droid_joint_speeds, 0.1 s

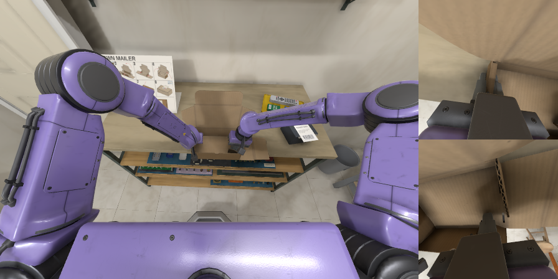R joints 113 30 40 106 -53 -48 68, 454 -116 874, -4 20 -98, -4 -98 -20, 0. L joints 124 -6 24 108 -114 -32 138, 523 74 873, 52 -2 -85, -3 -100 0, 13. Torso joints 793. Base. Head 0 57. Camera 118 -1 1496, 54 0 -84, 0 -100 0

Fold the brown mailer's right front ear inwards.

[0.00, -0.03, -0.01, 0.01, -0.01, 0.03, 0.02, 1.00, 0.00, 0.00, 0.00, -0.01, 0.00, 0.01, -0.01, 0.94, 0.000, 0.000, 0.000, 0.00, 0.00, 0.00]
